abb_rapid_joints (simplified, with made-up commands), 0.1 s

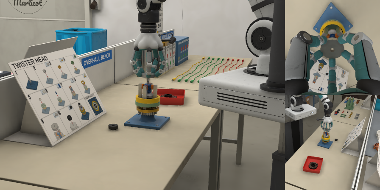R joints -2 17 115 0 48 -98, 528 19 196, 0 0 -100, -17 98 0, 48, tips 0 -33 146, 31 -10 146, 18 25 146, -20 26 146, -30 -10 146. Torso joints 745. Camera -504 1169 490, 66 -71 -24, -73 -68 1
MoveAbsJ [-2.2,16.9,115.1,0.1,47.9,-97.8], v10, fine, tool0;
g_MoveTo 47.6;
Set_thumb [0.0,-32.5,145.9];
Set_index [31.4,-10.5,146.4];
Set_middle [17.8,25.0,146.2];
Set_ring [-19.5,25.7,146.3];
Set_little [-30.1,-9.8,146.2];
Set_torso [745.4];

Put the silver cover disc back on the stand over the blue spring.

MoveAbsJ [-2.3,17.4,115.3,0.1,47.1,-97.7], v40, fine, tool0;
g_MoveTo 32.8;
Set_thumb [0.0,-23.2,142.3];
Set_index [16.4,-3.7,140.4];
Set_middle [8.1,12.9,139.3];
Set_ring [-9.4,13.7,140.3];
Set_little [-14.9,-5.0,140.2];
